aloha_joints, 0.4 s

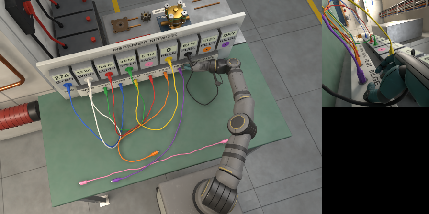R joints 46 84 51 40 32 78 -134, 634 -81 96, 55 55 -63, -4 77 64, 15, tips 14 20 91, 14 58 91, 5 37 62. Torso joints 579. Base. Camera 67 196 1181, 35 -10 -93, -29 -96 -1
[0.802, 1.461, 0.899, 0.696, 0.559, 1.360, -2.336, 0.19, 0.014, 0.020, 0.091, 0.014, 0.058, 0.091, 0.005, 0.037, 0.062, 0.579, 0.000, 0.000, 0.000]

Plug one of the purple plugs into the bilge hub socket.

[0.814, 1.451, 0.902, 0.709, 0.555, 1.377, -2.352, 0.23, 0.013, 0.016, 0.091, 0.013, 0.062, 0.091, 0.005, 0.037, 0.063, 0.579, 0.000, 0.000, 0.000]
